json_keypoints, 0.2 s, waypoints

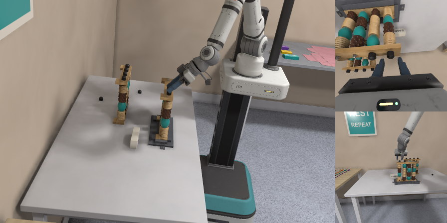R 471 -383 273, 7 -66 -74, 100 10 0, 38. Base. Camera 1951 -324 916, -89 -3 -46, -10 99 12
{"arm": {"points": [462.9, -303.4, 362.1, 442.5, -385.9, 272.7, 500.0, -380.2, 272.9]}, "base": [0.0, 0.0, 0.000]}

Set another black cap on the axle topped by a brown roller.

{"arm": {"points": [453.8, -314.0, 393.5, 435.1, -398.0, 305.1, 492.5, -391.3, 305.4]}}
